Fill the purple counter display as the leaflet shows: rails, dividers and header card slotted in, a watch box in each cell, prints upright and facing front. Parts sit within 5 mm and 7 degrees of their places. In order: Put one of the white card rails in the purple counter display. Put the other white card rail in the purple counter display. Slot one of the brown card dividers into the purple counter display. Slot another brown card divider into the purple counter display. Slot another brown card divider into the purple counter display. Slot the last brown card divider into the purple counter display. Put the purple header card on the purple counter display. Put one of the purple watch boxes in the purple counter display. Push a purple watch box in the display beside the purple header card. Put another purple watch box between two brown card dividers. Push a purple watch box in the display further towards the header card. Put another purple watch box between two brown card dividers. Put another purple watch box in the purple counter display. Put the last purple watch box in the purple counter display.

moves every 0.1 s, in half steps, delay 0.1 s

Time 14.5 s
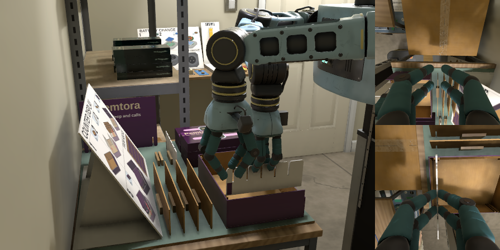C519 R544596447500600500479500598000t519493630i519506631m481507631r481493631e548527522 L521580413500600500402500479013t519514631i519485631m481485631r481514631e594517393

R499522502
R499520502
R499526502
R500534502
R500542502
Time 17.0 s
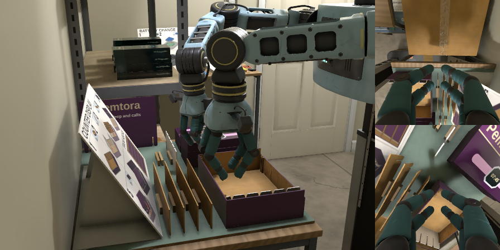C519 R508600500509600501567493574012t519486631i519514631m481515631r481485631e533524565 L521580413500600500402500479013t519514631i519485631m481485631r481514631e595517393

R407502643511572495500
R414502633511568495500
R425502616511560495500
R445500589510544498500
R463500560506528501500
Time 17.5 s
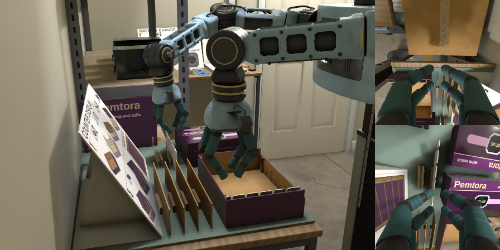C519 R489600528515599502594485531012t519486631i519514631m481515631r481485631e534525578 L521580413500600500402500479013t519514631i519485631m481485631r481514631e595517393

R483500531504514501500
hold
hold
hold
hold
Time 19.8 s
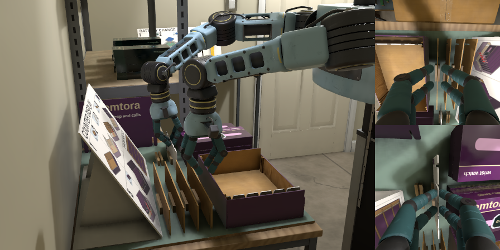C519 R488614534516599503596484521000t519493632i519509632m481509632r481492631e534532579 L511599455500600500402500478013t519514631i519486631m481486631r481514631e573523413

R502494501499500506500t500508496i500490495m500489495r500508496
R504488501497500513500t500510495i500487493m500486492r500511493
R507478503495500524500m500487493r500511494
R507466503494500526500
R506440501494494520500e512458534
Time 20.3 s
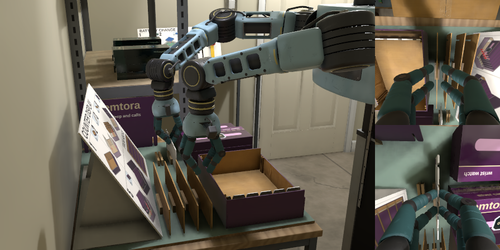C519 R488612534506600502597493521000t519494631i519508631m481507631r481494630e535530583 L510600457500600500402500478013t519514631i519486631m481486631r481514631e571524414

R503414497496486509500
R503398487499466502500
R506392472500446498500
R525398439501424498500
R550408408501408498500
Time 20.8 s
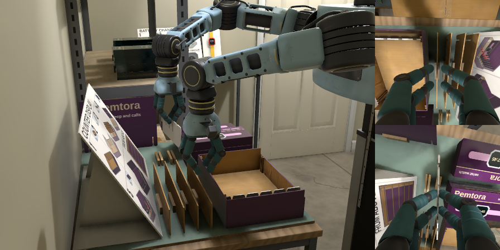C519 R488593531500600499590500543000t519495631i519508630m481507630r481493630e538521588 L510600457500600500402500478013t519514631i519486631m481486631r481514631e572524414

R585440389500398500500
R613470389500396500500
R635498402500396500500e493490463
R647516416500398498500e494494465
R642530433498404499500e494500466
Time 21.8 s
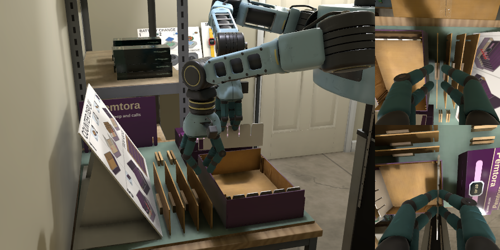C519 R531592500500600501481499598000t519495631i519508630m481507630r481493630e535517574 L510600457500600500402500478013t519514631i519486631m481486631r481514631e571524414

hold
hold
hold
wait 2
R502504500500498502500t500510495i500484492m500485493r500514493 L502510500
R502510500502494501500t500511494i500483491m500484492r500515492 L502522500
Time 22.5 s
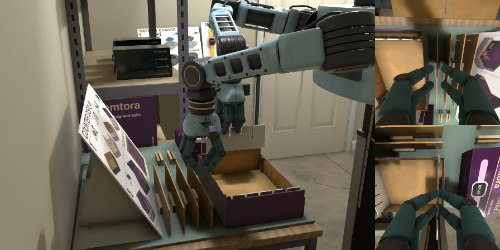C519 R532593500501600500479500598000t519495631i519508630m481507630r481493630e535518574 L510600457500600500402500478013t519514631i519486631m481486631r481514631e572524414

R502516500 L502540500
R502520500t500511495 L502552501
R502526501 L502560501
R500528502 L502556501t500495500i500505500m500505500r500496500
R499524502 L504540499
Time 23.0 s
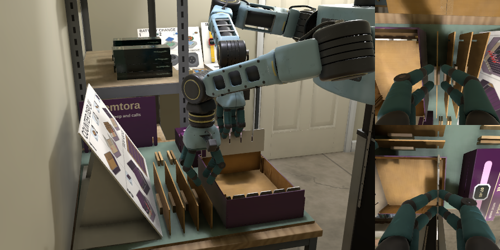C519 R532596500500600501476499597000t519495631i519508630m481507630r481494630e534519572 L510607457500600500402500478013t519514631i519486631m481486631r481514631e570528415

R498520500 L504520499t500495500r500495500
R500522500 Lt500495500i500505500m500505500r500495500
R500532500 Lt500495500i500505500m500505500r500495500
R502542500 Lt500496500i500505500m500505500r500495500
R502548501 L500496500t500497499i500503499m500503499r500497499
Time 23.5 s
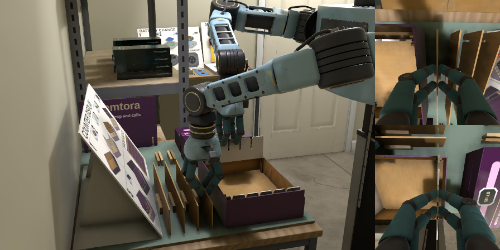C519 R531602500500600501476499597000t519495631i519508630m481507630r481494630e534522571 L511614456500600500402500478000t519508632i519491631m481492631r481508631e570531416

R504536501 L500480500t500493496i500510495m500510495r500491495
R502522501t500508496i500487494m500488494r500512494 L502460501t500489494i500516491m500516491r500485492
R502504501t500503499i500496498m500496498r500504498 L502442501t500488494i500518490m500517490r500484491
R502490501t500499500i500501500m500501500r500499500 L504438501t500489494i500517491m500516491
R502462501t500497500i500503500m500503500r500497500 L502454501
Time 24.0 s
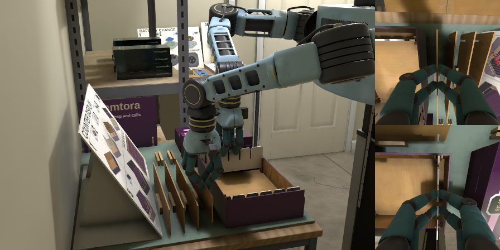C519 R531609500500600501476499597000t519494631i519508630m481507630r481493630e533526570 L510610456500600500402500478000t519506631i519493631m481493631r481507631e571528415

R500438502t500495500i500505500m500505500r500495500
R495436505500510500500t500492500i500507500m500507500r500493500 L502492501
R485452514500522500500t500493500i500507500 L502496500
R466468531500546500500i500502500m500503500e506480527 L502488500
R447472545500570500500 L504476501
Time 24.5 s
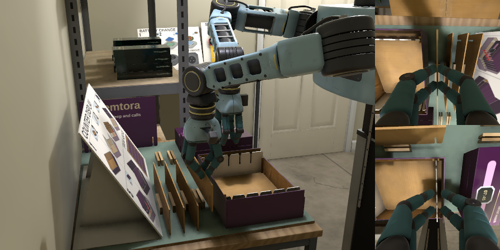C519 R530599501500600501481499598013t519486631i519515631m481514631r481486631e534521573 L511603456500600500402500478000t519506630i519493631m481493630r481507630e571526414

R428470562500594502500 L518452506
R417468573500608502500 L542432511
R410466579500616502500 L585428519e536452463
R408464579500620502500 L626440528500502498500e550452451
R407462577500620502500 L654464533e555462448
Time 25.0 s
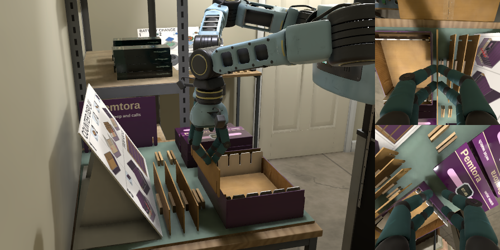C519 R515593514500600500547500588014t519484631i519515630m481515631r481485631e537518584 L517593458499600500402499478000t519506630i519493631m481493630r481506630e575520410

R409464577500620502500 L665484535e552476453
R407464577502620501500 L653502531e543486463
R407466577500620502500 L634516528e529496475
R405464578500620502500 L595526521e513504487
R405464578500620502500 L559530513e503510493
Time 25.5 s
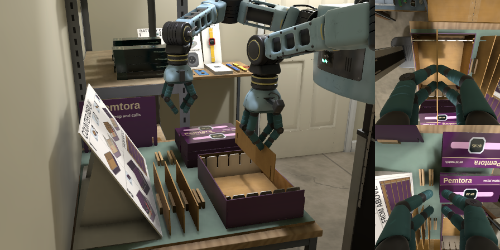C519 R494585531500600500599500516014t519484631i519515630m481515631r481485631e540516591 L549589465499600500402499479000t519506630i519493631m481493630r481506630e586514401

R407464577500620502500 L529522508501500498500e498510499
R407464577500620502500 Le498506500
R409464577500618502500
R413464574500616502500
R425470565500602502500
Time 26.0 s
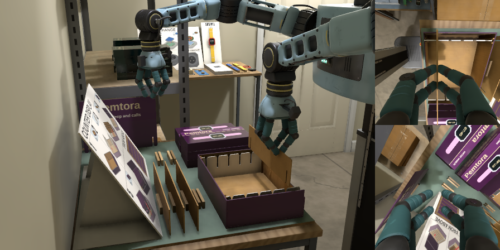C519 R473578548500600499573499431014t519484631i519515630m481515631r481485631e539516588 L556593466500600500402500479000t519506630i519493631m481493630r481506630e586515400

R438476552502582501500
R461484534502554501500
R477490518502532501500
R493494506
hold
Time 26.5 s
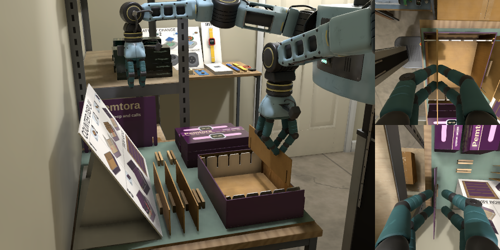C519 R460573559500600500524499403014t519484631i519515630m481515631r481485631e535519578 L556593466500600500402500479000t519506630i519493631m481493630r481506630e586515400

hold
hold
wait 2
L501500498
hold
Lt500490495i500517490
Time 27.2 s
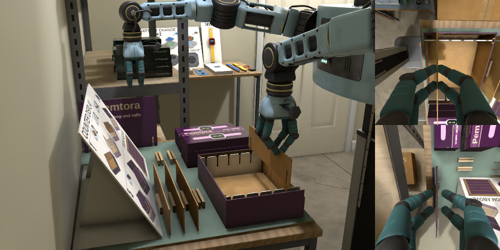C519 R460573559500600500522500402014t519484631i519515630m481515631r481485631e535519577 L556593466500600501402500479000t519506630i519493631m481493630r481506630e586515400

hold
hold
L502502501
L503506503
L503512503
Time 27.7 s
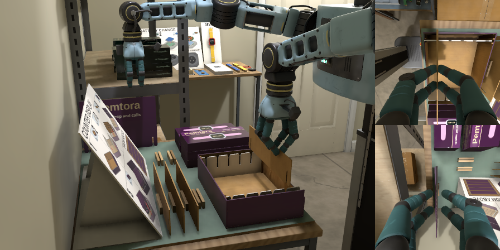C519 R460573559500600500522500402014t519484631i519515630m481515631r481485631e535519577 L556593466500600501402500479000t519506630i519493630m481493630r481506630e586515400

L502518501
L502526500
L504536499
L504550499
L504560499
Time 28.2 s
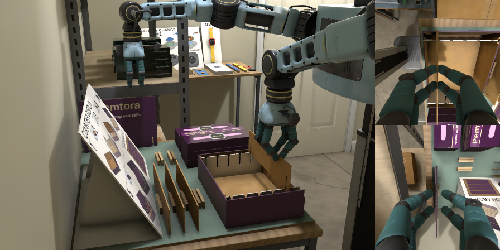C519 R460573559500600500522500402014t519484631i519515630m481515631r481485631e535519577 L556598467500600500402500479000t519506630i519493630m481493630r481506630e585517400

L502564500
L502562500
L502548500
L502530500
hold
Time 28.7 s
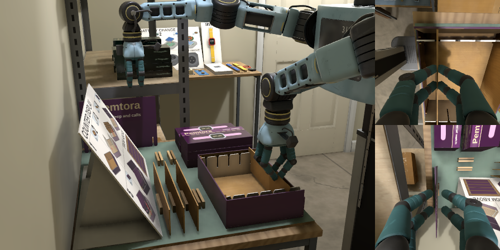C519 R460573559500600500522500402014t519484631i519515630m481515631r481485631e535519577 L556611467500600500402500479000t519506630i519493630m481493630r481506630e581524402

L504504499t500493497i500513494m500512494r500488494
L502498500t500497499i500504498m500504498r500496498
L502490500t500501500i500499500m500499500r500501500e499490504
L502462500t500503500i500497500m500497500r500503500
L500436500t500505500i500496500m500495500r500505500
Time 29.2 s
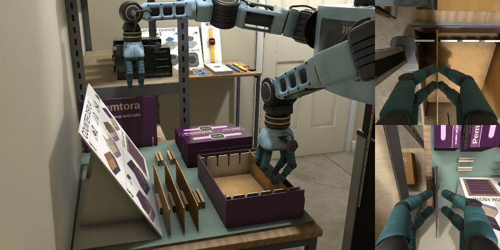C519 R460573559500600500522500402014t519484631i519515630m481515631r481485631e535519577 L556613467500600501402500479000t519507631i519492631m481492631r481507630e581524402

L489438496t500507500i500494500m500494500r500506500
L471458492t500505500i500496500
L439478486
L404488477m500499500
L372492471
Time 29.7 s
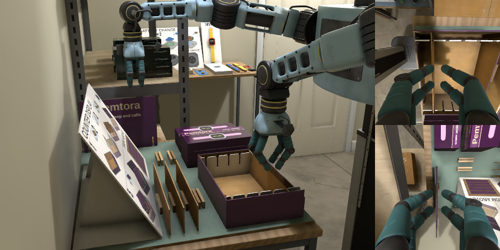C519 R460572559500600500522500402014t519484631i519515630m481515631r481485631e535519577 L551602465500600501402500479012t519514631i519486631m481486631r481514631e583519401

L352494465e458512541
L341492464
L343492463
L363492467
L389494473
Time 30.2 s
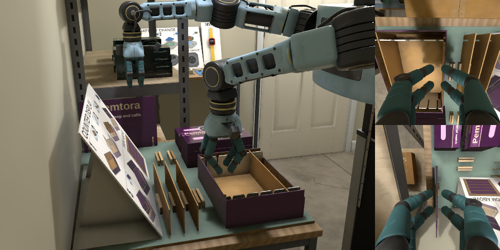C519 R460573559500600500522500402014t519484631i519515630m481515631r481485631e535518577 L520601458502600501402502479012t519514631i519486631m481485631r481514631e574523410

L426496483
L456498490
hold
hold
hold
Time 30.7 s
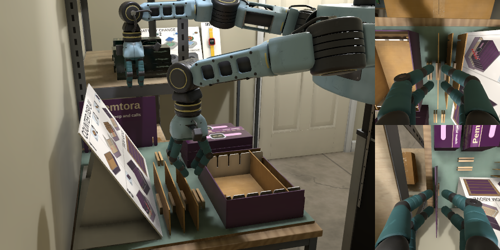C519 R460573559500600500522500402014t519484631i519515630m481515631r481485631e535518577 L503600455501600501402501479012t519514631i519486631m481485631r481514631e569526419

hold
L502508500
L502520500
L501538498498500500500
L501552498
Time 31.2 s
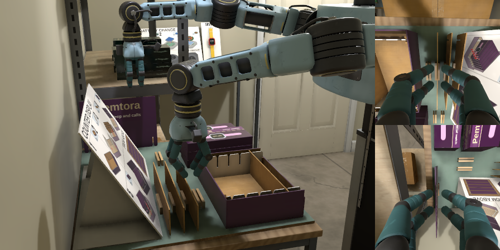C519 R460573559500600500522500402014t519484631i519515630m481515631r481485631e535518577 L503601455500600501402500479012t519514631i519486631m481485631r481514631e568527419

L501558498499498502500
L504554499t500496500i500504500m500505500r500496500
L504538499
L504520499t500496500i500504500r500496500
Lt500496500i500504500m500505500r500496500
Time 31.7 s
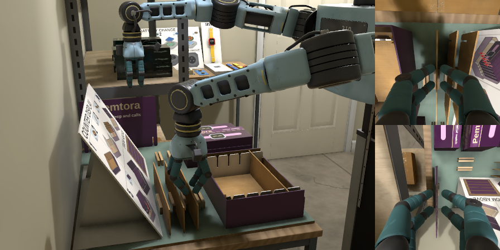C519 R460573559500600500522500402014t519484631i519515630m481515631r481485631e535518577 L502612455500600500402499478009t519513631i519488631m481487631r481513631e567533421

L502502500t500496500i500504500m500505500r500496500
L502500500t500496500i500504500m500505500r500496500
L502496500t500501500i500504500m500500499r500496500
L504480499t500498498i500504498m500505497r500496498
L504460499t500493497i500510495m500512494r500490495
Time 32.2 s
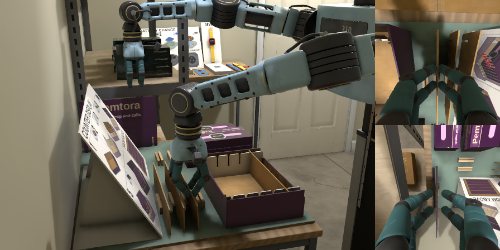C519 R460573559500600500522500402014t519484631i519515630m481515631r481485631e535518577 L502614455499600500402499478000t519508631i519492631m481492632r481508631e567533421

L513438501t500488494i500516491m500518491r500484491
L524428505t500489495
L547424509
L572426516e532446460
L602422521e542440451
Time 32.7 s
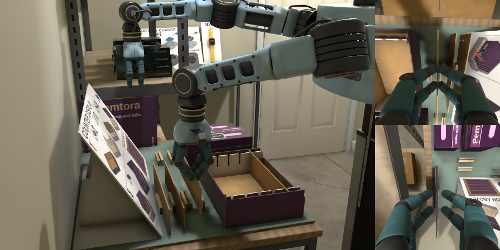C519 R460573559500600500522500402014t519484631i519515630m481515631r481485631e535518577 L506602455499600500403498478000t519507630i519494630m481494630r481507630e570526416

L623422526
R506498499 L643452532
L649492532
L636522529501500496500
L612528523
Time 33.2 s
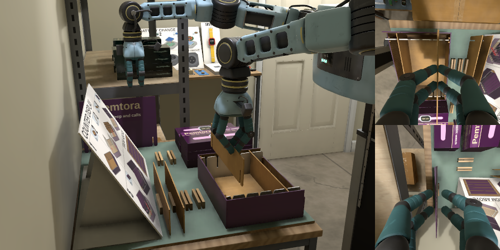C519 R460572559500600500522500402014t519484631i519515630m481515631r481485631e535518577 L531590461497600499403497478000t519507630i519494630m481494630r481507630e581515405

L576520517
L545510510
L524504505
L511500502e500494502
hold
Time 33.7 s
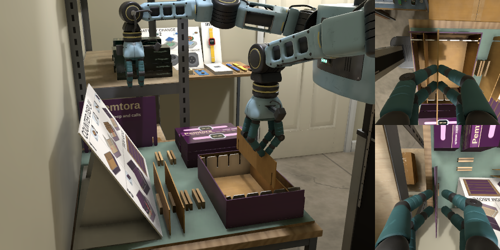C519 R460573559500600500522500402014t519484631i519515630m481515631r481485631e535519577 L547593465499600500403499478000t519507630i519494630m481494630r481507630e584516401

hold
hold
L502502500501500498500
L504506499501502498500
L504512499
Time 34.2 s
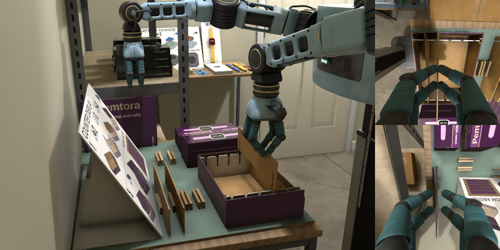C519 R460573559500600500522500402014t519484631i519515630m481515631r481485631e535519577 L548593465499600500402499478000t519507630i519494630m481494630r481507630e584515401

L502516500
L502526500
L502536501
L504550501
L502558500
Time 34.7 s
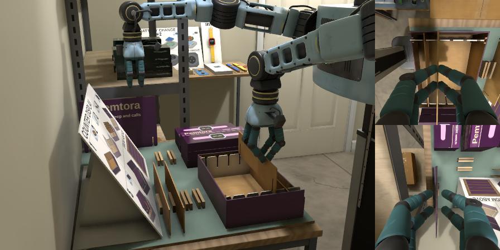C519 R460573559500600500522500402014t519484631i519515630m481515631r481485631e535519577 L548597465501600501402501479000t519507630i519494630m481494630r481507630e583517402

L502566500
L504564499
L504548499
L504530499
hold
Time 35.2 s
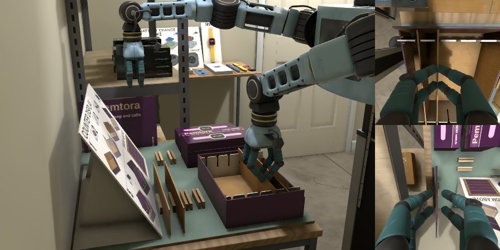C519 R460573559500600500522500402014t519484631i519515630m481515631r481485631e535519577 L548611465501600500402501479000t519507630i519494630m481494630r481507630e580524403

Lt500493497i500512494m500512494r500488494
L502496500t500498499i500504498m500504498r500496498
L502488500t500501500i500499500m500499500r500501500
L502462500t500503500i500497500m500497500r500503500
L500438500t500505500i500495500m500495500r500505500e513466493
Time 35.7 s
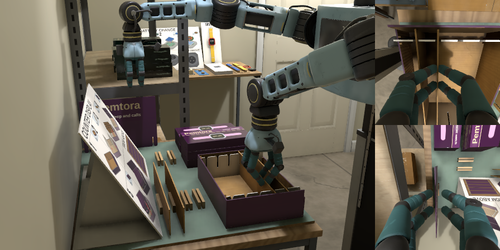C519 R460573559500600500522500402014t519484631i519515630m481515631r481485631e535519577 L548612465500600501402501479000t519508630i519492631m481492631r481508631e580524403

L489438498
L472458494i500496500m500496500
L437480486r500502500
L402490478t500501500i500498500m500498500r500502500
L371494469
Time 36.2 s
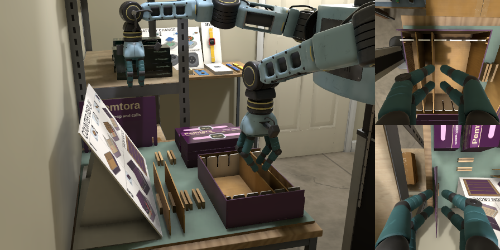C519 R460572559500600500522500402014t519484631i519515630m481515631r481485631e535519577 L543602464500600501402500479010t519513630i519487631m481487631r481513631e581520403

L352494465t500501501
L341492464t500501501
L343492463
L363494467
L389496473
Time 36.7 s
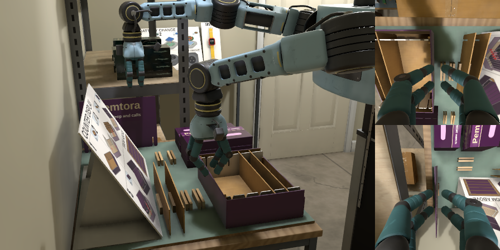C519 R460573559500600500522500402014t519484631i519515630m481515631r481485631e535519577 L511601457502600501402502479012t519514631i519486631m481486631r481514631e571525414

L428496482
L460496489
L485498495
hold
hold
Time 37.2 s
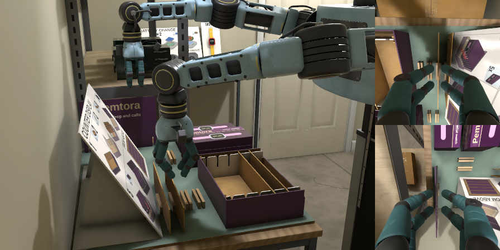C519 R460573559500600500522500402014t519484631i519515630m481515631r481485631e535519577 L495600453501600501402501479012t519514631i519486631m481486631r481514631e565530426

hold
L501508498
L503520497
L503538497498500500500
L503550497499500502500
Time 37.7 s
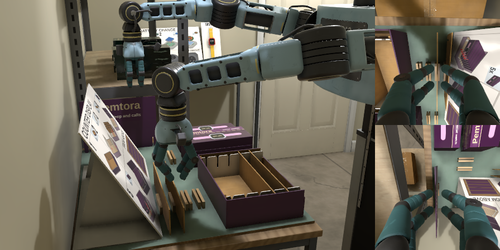C519 R460573559500600500522500402014t519484631i519515630m481515631r481485631e535519577 L495603453501600501402501479012t519514631i519486631m481486631r481514631e565530426

L504556499
L504552499499498502500t500495500i500504501m500504501r500496501
L504538499
L504520499t500495500i500504500m500504500r500495500
L504508499t500494500i500506500m500506500r500494500
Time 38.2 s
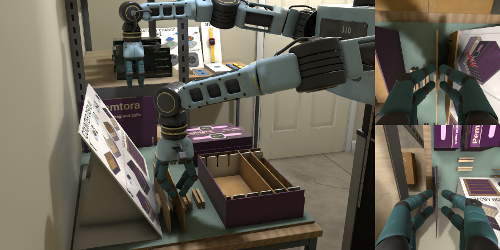C519 R460573559500600500522500402014t519484631i519515630m481515631r481485631e535519577 L495613453500600499402500478005t519510631i519489631m481489631r481511632e565536428

Lt500495500i500506500m500506500r500494500
Lt500498500r500495500
L504496499t500496498i500506497m500506497r500494497
L504480499t500491495i500512493m500513493r500488493
L504460499t500487493i500517490m500518490r500483490
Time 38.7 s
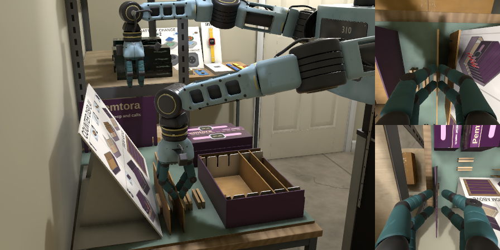C519 R460573559500600500522500402014t519484631i519515630m481515631r481485631e535519577 L495614453500600499402499478000t519507632i519492632m481492632r481507632e565536428

L513438501
L524428505t500489495e512452474
L549426509m500516491
L575428515
L608432522
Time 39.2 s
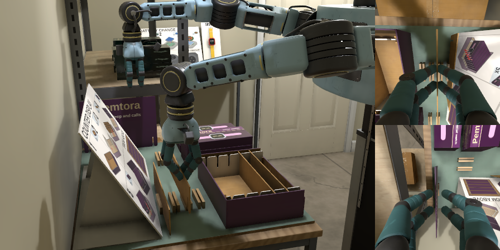C519 R460573559500600500522500402014t519484631i519515630m481515631r481485631e535519577 L500601454499600499403498478000t519506631i519493631m481493631r481506631e567528423

L634436528
L651450532
L656470533503502497500
L636496529
L606516524e527492473
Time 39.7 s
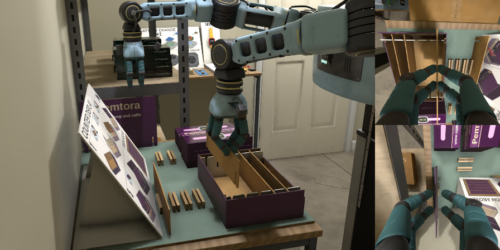C519 R460572559500600500522500402014t519484631i519515630m481515631r481485631e535519577 L529590460497600500402497478000t519506631i519493631m481493631r481506631e579516407

L565522515
L533520509
hold
hold
L504500499
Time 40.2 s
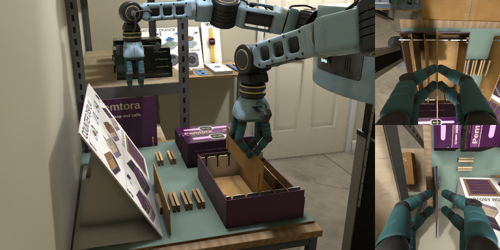C519 R460573559500600500522500402014t519484631i519515630m481515631r481485631e535519577 L539593463499600500402499479000t519506631i519493631m481493631r481506631e582515403

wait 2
L502502500500500498500
L502506500
L502512500
L504516499
L504526499
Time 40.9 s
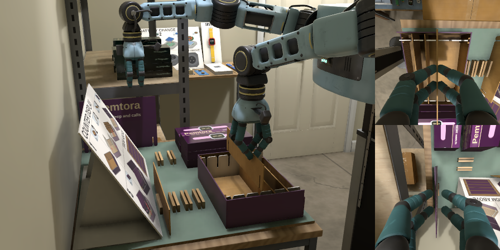C519 R460573559500600500522500402014t519484631i519515630m481515631r481485631e535518577 L540594463500600500402500479000t519506631i519493631m481493631r481506631e582516403

L504536501
L502550500
L502558500
L502564500
L504564499
